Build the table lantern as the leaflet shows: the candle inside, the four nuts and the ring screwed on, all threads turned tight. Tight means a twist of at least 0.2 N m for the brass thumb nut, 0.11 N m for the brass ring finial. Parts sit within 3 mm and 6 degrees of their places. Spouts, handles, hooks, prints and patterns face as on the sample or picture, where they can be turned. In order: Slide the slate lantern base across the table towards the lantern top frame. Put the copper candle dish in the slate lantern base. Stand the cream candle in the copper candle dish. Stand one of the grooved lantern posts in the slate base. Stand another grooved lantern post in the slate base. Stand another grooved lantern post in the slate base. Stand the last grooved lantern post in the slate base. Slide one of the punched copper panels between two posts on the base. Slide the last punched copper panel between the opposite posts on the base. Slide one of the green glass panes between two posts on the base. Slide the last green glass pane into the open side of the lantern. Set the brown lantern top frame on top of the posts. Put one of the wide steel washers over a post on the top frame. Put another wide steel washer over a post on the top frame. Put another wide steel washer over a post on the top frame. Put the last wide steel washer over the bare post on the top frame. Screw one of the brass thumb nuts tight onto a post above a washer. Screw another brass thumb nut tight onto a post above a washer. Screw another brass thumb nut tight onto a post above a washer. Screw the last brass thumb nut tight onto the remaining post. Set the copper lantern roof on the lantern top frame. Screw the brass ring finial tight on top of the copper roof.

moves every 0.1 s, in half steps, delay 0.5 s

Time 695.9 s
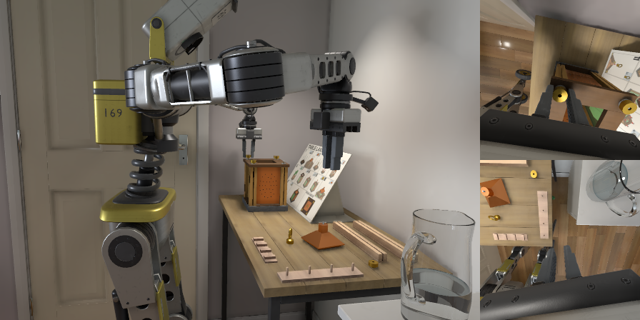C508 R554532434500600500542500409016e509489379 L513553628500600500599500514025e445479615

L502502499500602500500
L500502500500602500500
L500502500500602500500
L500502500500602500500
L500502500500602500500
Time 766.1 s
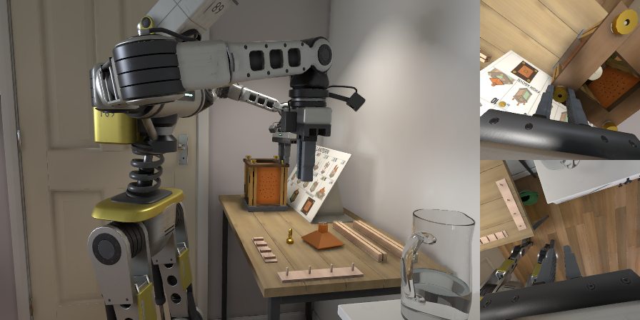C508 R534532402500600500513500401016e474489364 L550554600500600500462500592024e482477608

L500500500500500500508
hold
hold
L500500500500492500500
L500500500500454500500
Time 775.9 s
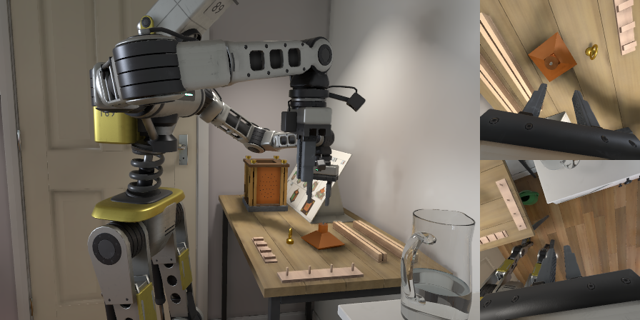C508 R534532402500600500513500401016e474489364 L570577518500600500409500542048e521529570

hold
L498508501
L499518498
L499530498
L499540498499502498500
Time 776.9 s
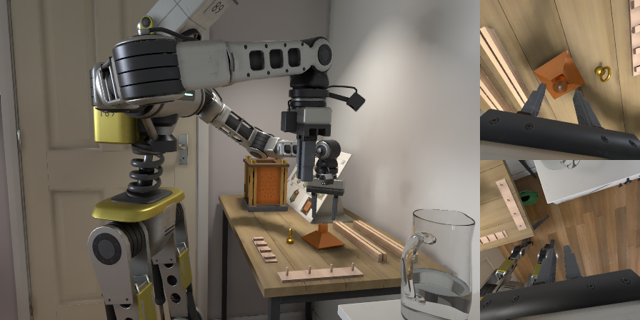C508 R534532402500600500513500401016e474489364 L572586509500600500408500539051e523533562

hold
hold
hold
L500498500500500500467
hold
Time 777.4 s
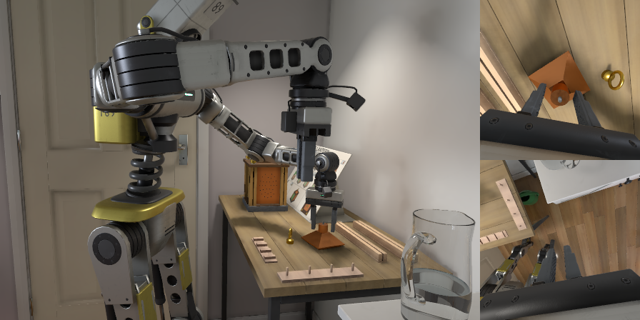C508 R534532402500600500513500401016e474489364 L572595509501600500408501539051e521535561

hold
hold
hold
hold
L500488500
L499474503
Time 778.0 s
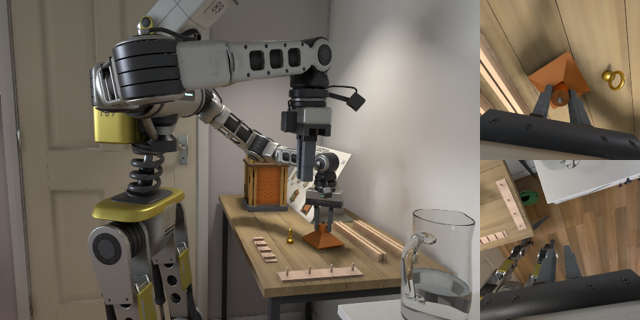C508 R534532402500600500513500401016e474489364 L572595509501600500408501539029e521535561

L498454508e502492513
L491438520e499486524
L484432541500504500500e492478546
L477434563501506502500
L473438575501506502500
L472440578500506500500
L469440577500506500500
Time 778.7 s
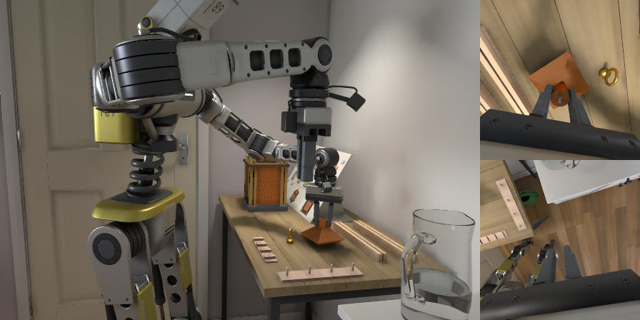C508 R534532402500600500513500401016e474489364 L571588511501600500408501539029e521533565

L469440577
L470440579501504502500
L472440578500506500500
L472440578500506500500
L470440579500506500500
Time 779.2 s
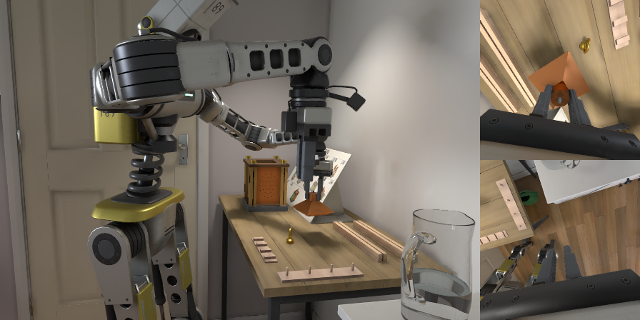C508 R534532402500600500513500401016e474489364 L565572527501600500410501543029e516526580

L472440578500506500500
L471440576501506502500
L470444579501506502500
L470450582500506500500
L467464588500504500500
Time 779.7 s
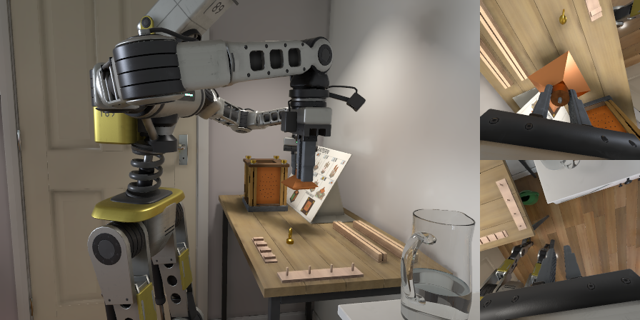C508 R534532402500600500513500401016e474489364 L557555549501600500412501548029e504510598

L466480594500504500500
L465490597502506499500
L465494597503506501500
L464494595501506502500
L463496593500506500500
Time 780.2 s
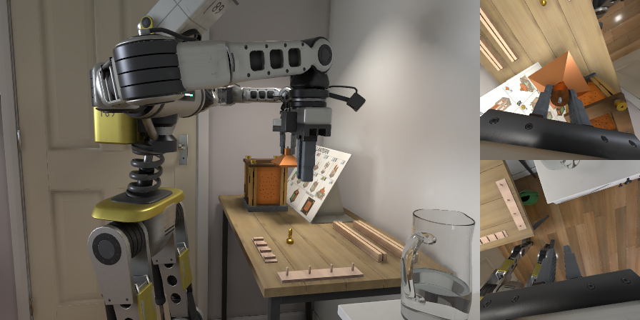C508 R534532402500600500513500401016e474489364 L548540571501600499415501553029e486482608

L468496586
L473496572501504502500
L482498550
L490498528502502499500
L494498513
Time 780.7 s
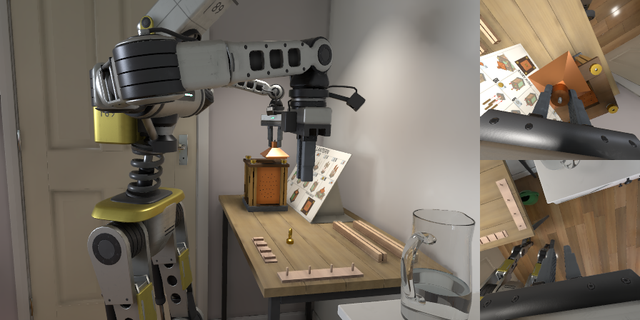C508 R534532402500600500513500401016e474489364 L537537600501600499418501558029e466463605

L498496504500500500500
hold
hold
hold
hold
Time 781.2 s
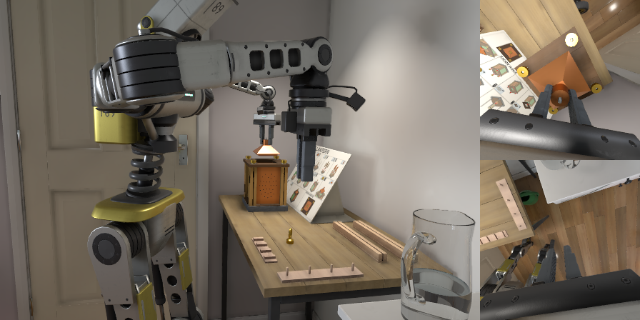C508 R534532402500600500513500401016e474489364 L532537614501600500420501560029e462463605

L500510500
L500522500
L501528497
L501528497
L500524500
L500518500
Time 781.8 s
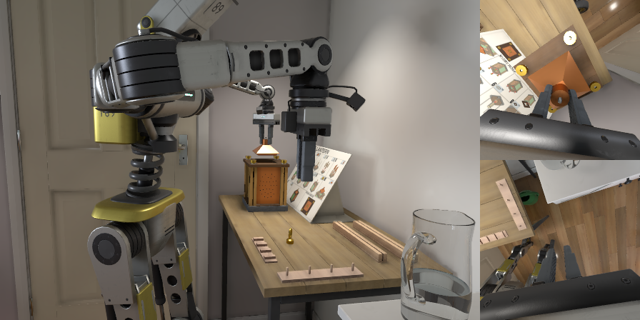C508 R534532402500600500513500401016e474489364 L532537615501600500420501560029e462463605

L498514501
L500510500
L500504500
hold
hold
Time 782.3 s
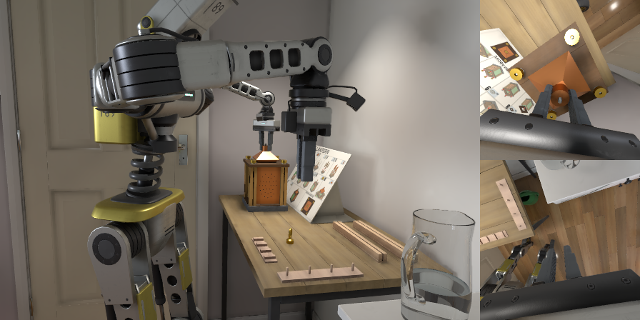C508 R534532402500600500513500401016e474489364 L532544614501600500420501560029e464465606

L500502500500500500512
hold
hold
hold
L500500500
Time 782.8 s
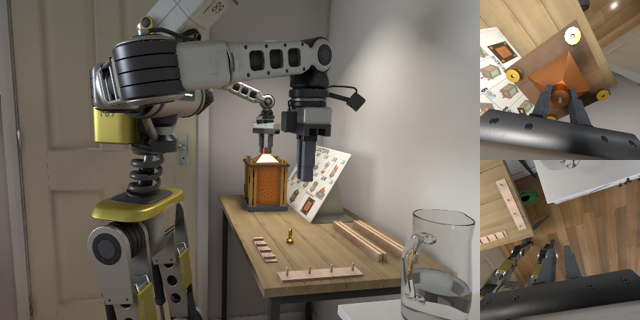C508 R534532402500600500513500401016e474489364 L532546614501600500420501560029e465465606

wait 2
L500488500
L500474500
L499456498
L499446496
L502454482
L505474463500498500497
L508500440500494500500e506502501
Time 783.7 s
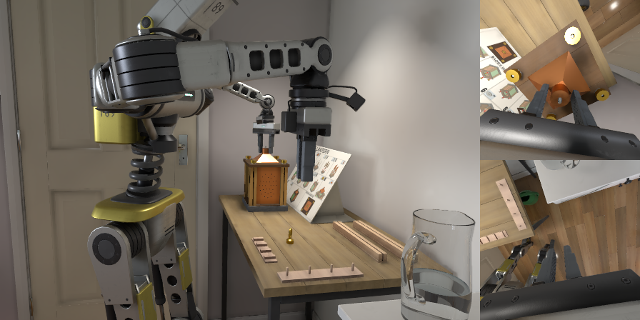C508 R534532402500600500513500401016e474489364 L532546614500600500420501560042e465465606

L511522421500492500500
L511538411500494500500
L512548409498494501500
L511552411498492501500
L511550411500492500496
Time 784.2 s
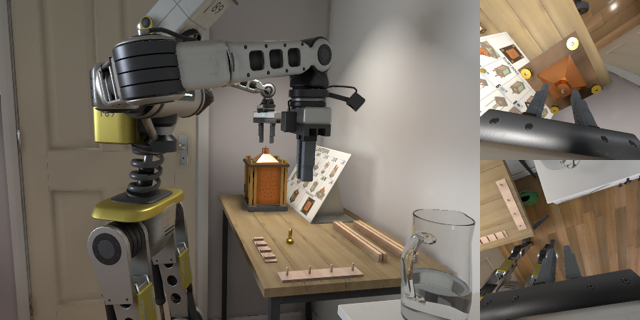C508 R534532402500600500513500401016e474489364 L532534610501600500420501560039e462461604

L512550409499492498500
L511550411499492498500
L511550411500492500500
L511550411500492500500
L511550411500492500500
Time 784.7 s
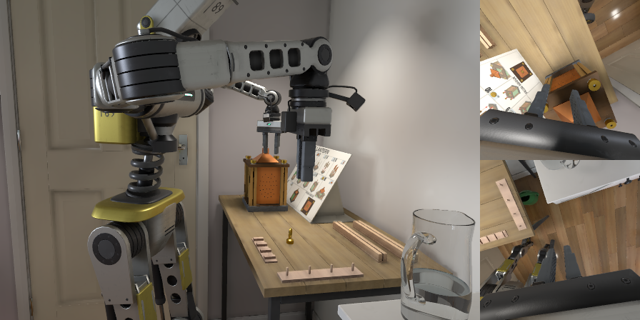C508 R534532402500600500513500401016e474489364 L536546584500600500415500553039e473467606

L511550411500492500496
L513550410500494500500
L513550410499494498500
L510550410499492498500e552592444
L510550410500492500497
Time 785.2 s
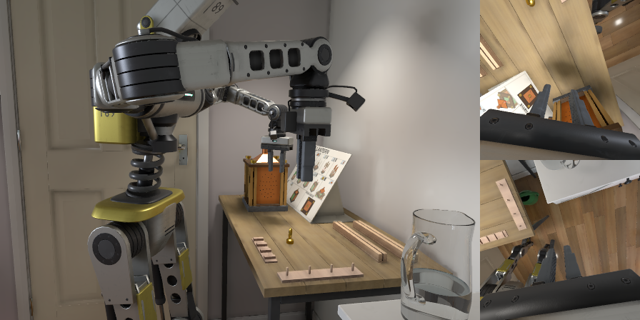C508 R534532402500600500513500401016e474489364 L539560559500600500412500547035e490490607

L512550409500494500500
L511550411500494500500
L510546420500494500500
L508538432499494498500
L505526453
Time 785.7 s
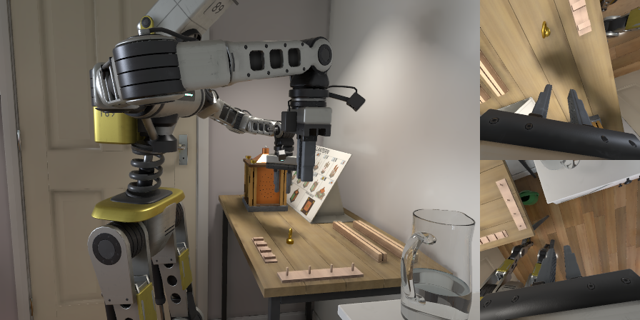C508 R534532402500600500513500401016e474489364 L542573536500600500409500541031e503515597

L503514472498498501500
L501506487
L499502496
hold
hold
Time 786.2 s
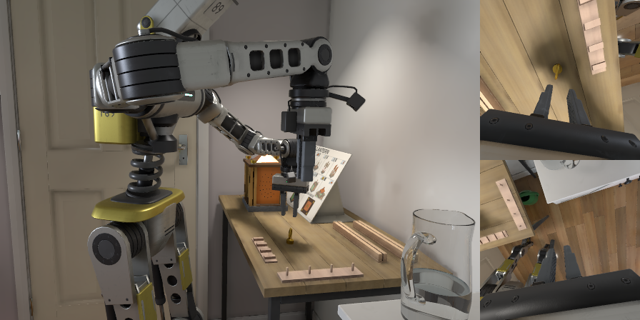C508 R534532402500600500513500401016e474489364 L545587512500600500406500535028e513534576

L500508500
L500518500
L500530500
L500538500
L500544500
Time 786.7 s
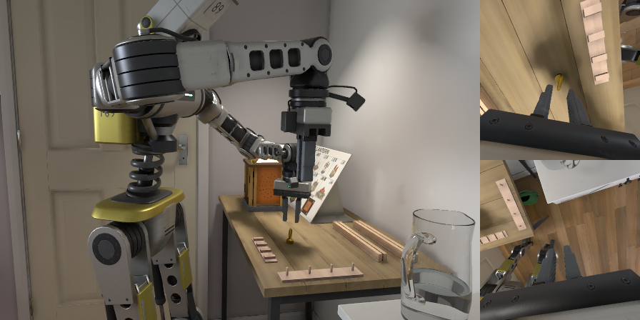C508 R534532402500600500513500401016e474489364 L546588510500600500406500534028e514535574

L500542500
L500532500
L500520500
L500510500
hold
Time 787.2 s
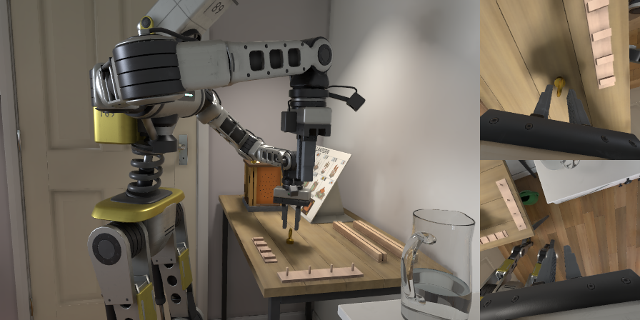C508 R534532402500600500513500401016e474489364 L546595510500600500406500535028e513536574

hold
hold
L500500500499498498473
hold
L500500500500500500500
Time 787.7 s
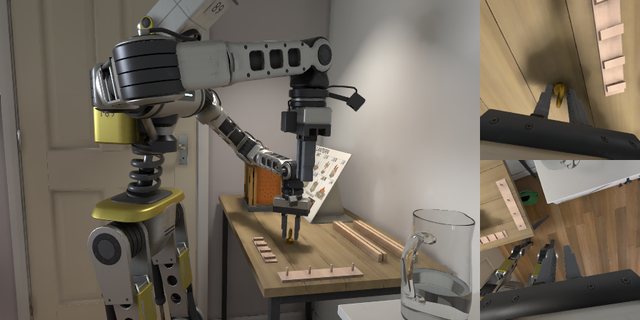C508 R534532402500600500513500401016e474489364 L546602510500600500406500535028e512538573

hold
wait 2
L502486499
L501472502
L498454516502498499500
L495440532500496500500
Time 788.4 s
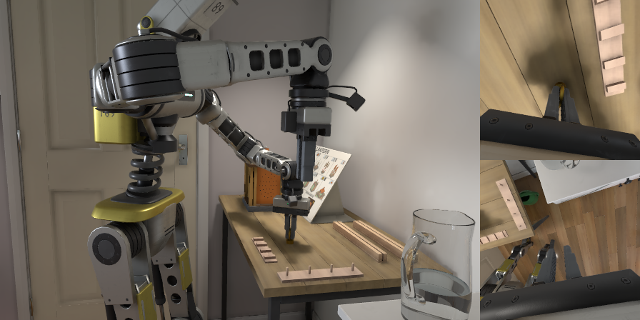C508 R534532402500600500513500401016e474489364 L546602510500600500406500534006e511538573

L492436558500492500500
L491440578501490502500
L487442587501488502500
L489442589500488500500
L489442589500488500500
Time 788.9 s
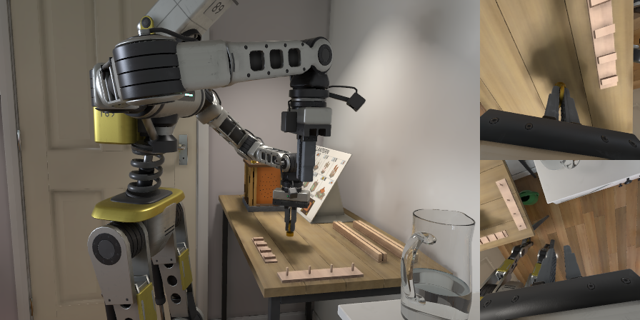C508 R534532402500600500513500401016e474489364 L545594512501600500406501533006e512536575

L489442589501488502500
L489442589501488502500
L487444590500488500500
L488442591500488500500
L490442590500488500500
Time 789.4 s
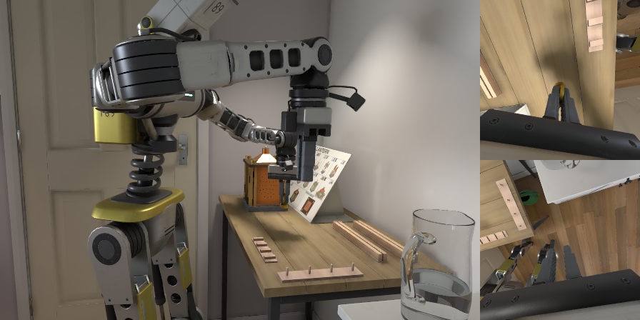C508 R534532402500600500513500401016e474489364 L543577534501600500403501523006e505520593

L490442590500488500500
L490442590501488502500
L490440590501488502500
L487440590500488500500
L487442590500486500500
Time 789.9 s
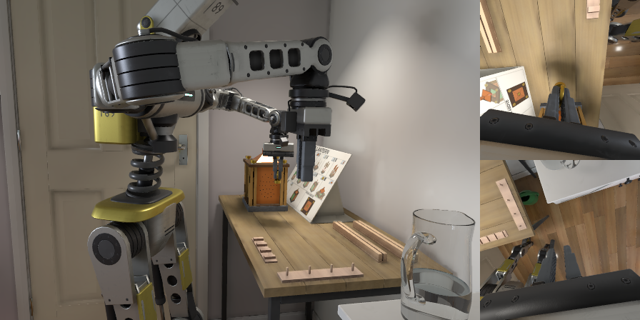C508 R534532402500600500513500401016e474489364 L539561559501600500401501512006e490490607

L490442590500486500500
L490442590500488500500
L489444589501490502500
L490452583501490502500
L490460573502490499500
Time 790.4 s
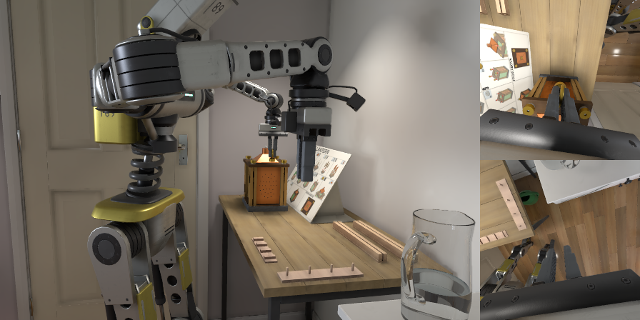C508 R534532402500600500513500401016e474489364 L536545584501600500400501500006e473464605

L493474552502492499500
L495486532
L498494516501498502500
hold
hold
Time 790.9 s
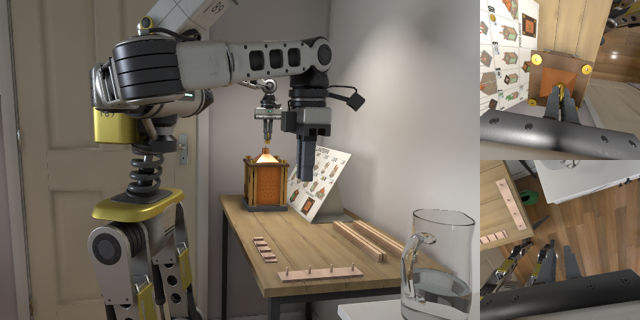C508 R534532402500600500513500401016e474489364 L533530608500600500401500489006e463458603

hold
L500510500
L500520500
L500526500
L500530500
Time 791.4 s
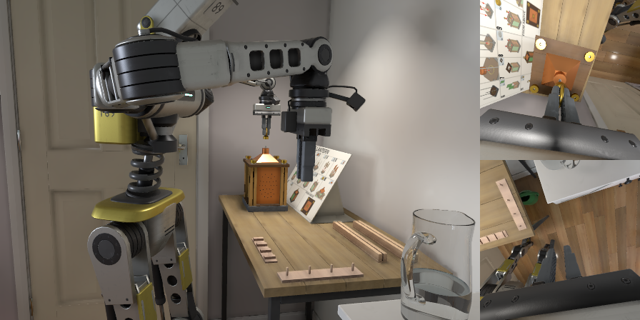C508 R534532402500600500513500401016e474489364 L532527614500600500401500485006e462457602

L500526500
L500518500
L500514500
L500512500
hold
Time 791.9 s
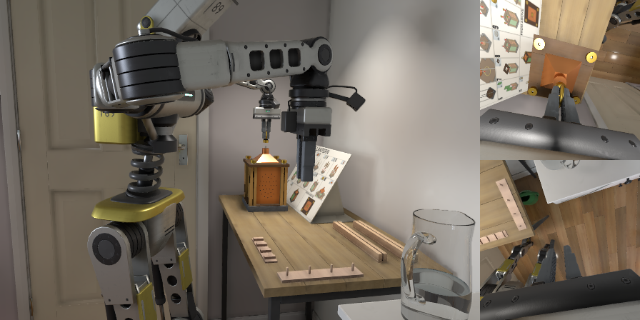C508 R534532402500600500513500401016e474489364 L532532615500600500401500485006e463459603

hold
L500502500500542500500
L500502500500586500500
L500502500500600500500
L500502500500600500500
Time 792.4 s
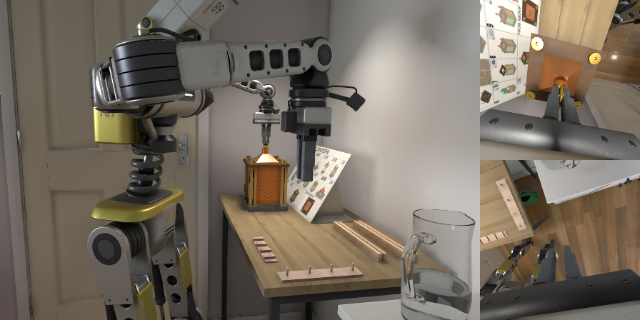C508 R534532402500600500513500401016e474489364 L532536615500600500401500485006e463460603

L500502500500600500500
L500502500500594500500
L500502500500558500500
L500502500500520500500
hold
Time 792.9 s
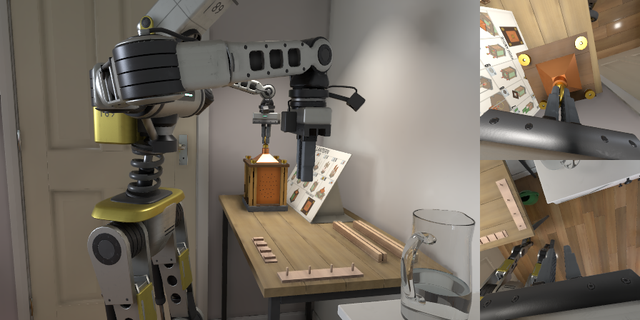C508 R534532402500600500513500401016e474489364 L532536615500600500410500544006e463462605

hold
L500502500500500500539
hold
hold
hold
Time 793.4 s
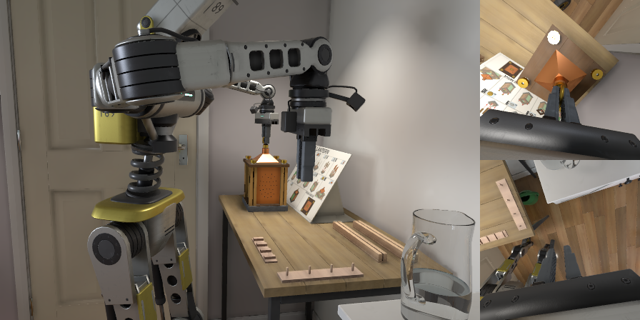C508 R534532402500600500513500401016e474489364 L532536614500600500446500584006e462465606

L500500500500476500500
L500500500500434500500
L500500500500408500500
L500500500500400500500e502490496
L500500500502398499500
